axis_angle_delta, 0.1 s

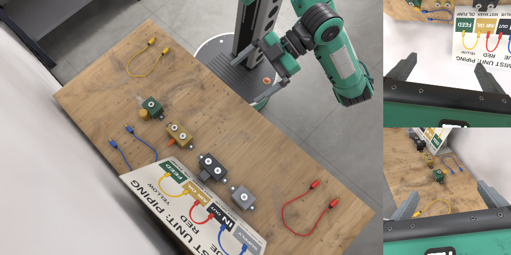R 480 -99 1180, 53 70 -48, 84 -37 39, 110. L 436 392 1171, 82 -22 -53, 25 97 -3, 110. Base. Camera 739 581 1797, -16 -28 -94, -75 66 -7

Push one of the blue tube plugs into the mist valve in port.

right position: 0.0 0.0 0.0; rotation: -0.40 -0.90 -0.20 0.1
left position: 0.0 0.0 0.0; rotation: -0.32 -0.93 -0.19 0.1
base: 2.1 -2.6 1.6
